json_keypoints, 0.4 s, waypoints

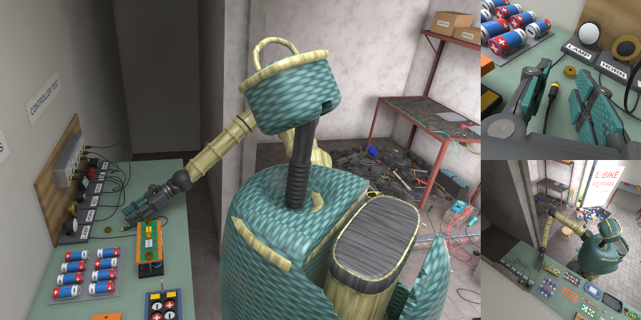R 700 -3 56, 31 86 -40, 94 -34 0, 36. Base. Camera -211 543 896, 52 -69 -50, -78 -62 4
{"arm": {"points": [662.1, -105.8, 103.6, 673.6, 7.1, 55.7, 726.0, -12.1, 55.6]}, "base": [0.0, 0.0, 0.000]}

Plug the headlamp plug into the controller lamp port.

{"arm": {"points": [651.0, -100.4, 101.6, 676.0, 9.0, 53.5, 716.8, -9.6, 53.3]}}
